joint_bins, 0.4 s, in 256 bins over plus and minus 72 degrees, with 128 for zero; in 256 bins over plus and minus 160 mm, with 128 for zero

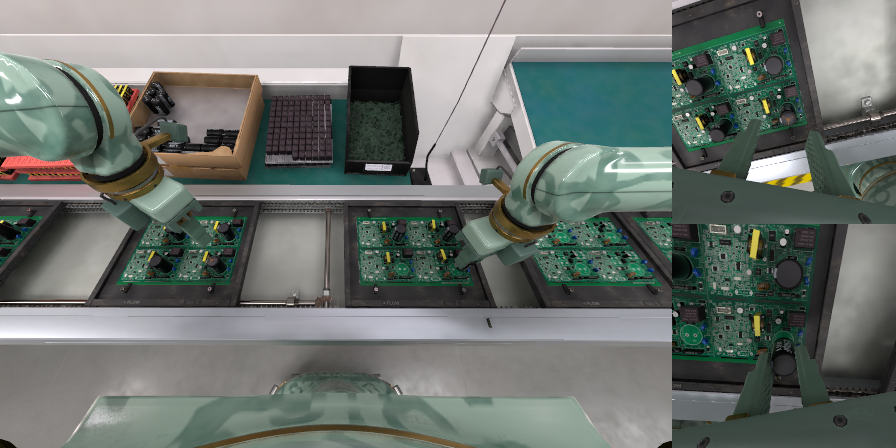R joints 128 62 -124 139 111 -87 83, 385 -251 106, 0 0 -100, 29 -96 0, 24. L joints 127 62 -106 135 129 -102 75, 403 243 174, 0 0 -100, -47 -88 0, 46. Torso joints 178. Base. Head 0 57. Camera 212 0 496, 54 0 -84, 0 -100 0

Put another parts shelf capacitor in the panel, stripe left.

126 128 127 128 126 129 130 0 128 128 128 128 128 128 128 107 128 128 128 128 128 128
